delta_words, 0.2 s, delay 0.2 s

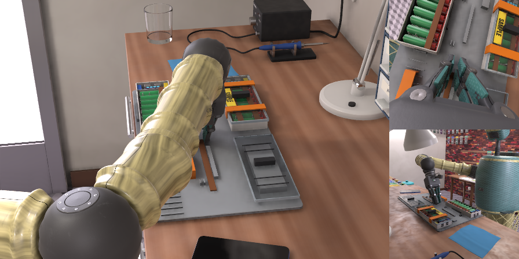R -3 677 1144, -6 87 50, 99 0 12, 11. Camera 713, -1 51 86, 100 2 0

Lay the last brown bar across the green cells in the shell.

R left 2 up 1 away 13 tipaway 0 close 2
